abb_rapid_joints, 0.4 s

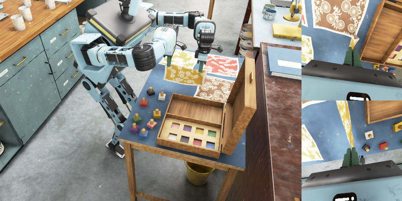R joints 132 6 -91 107 -76 87 -95, 365 50 190, 0 0 -100, 26 -97 0, 2. L joints 121 22 -82 85 -87 99 -102, 547 94 190, 0 0 -100, 25 -97 0, 2. Torso joints 393. Base. Camera 892 -1037 996, -38 63 -67, 86 51 0
T_ROB_R: MoveAbsJ [132.4,6.1,-90.5,106.7,-76.1,86.8,-94.9], vmax, fine, tool0;
T_ROB_R: g_MoveTo 2.4;
T_ROB_L: MoveAbsJ [121.4,22.2,-82.3,84.9,-87.3,99.4,-102.1], vmax, fine, tool0;
T_ROB_L: g_MoveTo 2.3;
Set_torso [393.0];
Set_base [0.0,0.0,0.0];

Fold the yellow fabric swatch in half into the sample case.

T_ROB_R: MoveAbsJ [132.5,6.0,-90.5,106.7,-76.0,86.8,-94.8], vmax, fine, tool0;
T_ROB_R: g_MoveTo 3.2;
T_ROB_L: MoveAbsJ [121.4,22.4,-82.3,85.3,-87.3,99.4,-102.0], vmax, fine, tool0;
T_ROB_L: g_MoveTo 3.6;
Set_base [75.8,-57.0,0.3];
